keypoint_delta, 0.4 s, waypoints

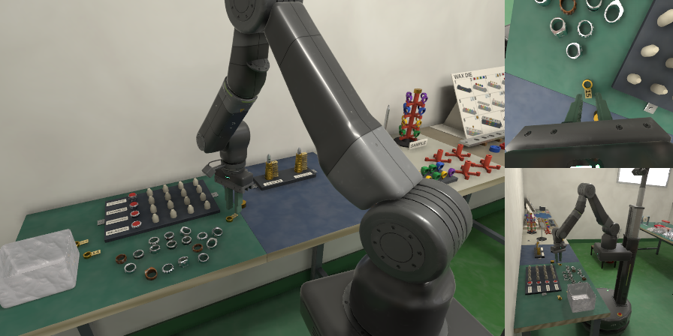R -73 522 749, -5 100 -6, -76 0 65, 24. Base. Camera 1358, -2 47 88, 100 3 0

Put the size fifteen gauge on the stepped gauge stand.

R503522500498500499499500499 B500500500
